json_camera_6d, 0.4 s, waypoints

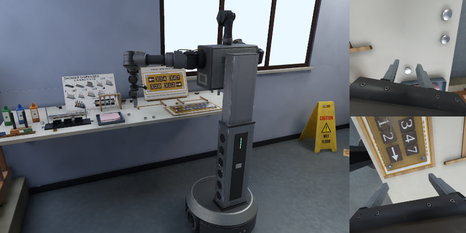R 347 -207 2112, 0 94 34, -34 -32 88, 105. L -304 -89 1919, 2 94 34, 1 34 -94, 45. Base. Camera 646, -1 -94 -34
{"right": {"position": [0.347, -0.207, 2.112], "rotation": [-0.939, 0.118, -0.323, -0.344, -0.316, 0.884], "gripper": 0.105}, "left": {"position": [-0.304, -0.089, 1.919], "rotation": [1.000, -0.018, 0.005, 0.011, 0.338, -0.941], "gripper": 0.045}, "base": [0.000, 0.000, 0.000]}

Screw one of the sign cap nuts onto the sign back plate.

{"right": {"position": [0.346, -0.207, 2.112], "rotation": [-0.939, 0.118, -0.323, -0.344, -0.316, 0.884], "gripper": 0.105}, "left": {"position": [-0.357, -0.067, 1.913], "rotation": [0.847, -0.181, 0.499, 0.531, 0.285, -0.798], "gripper": 0.045}, "base": [0.000, 0.000, 0.000]}
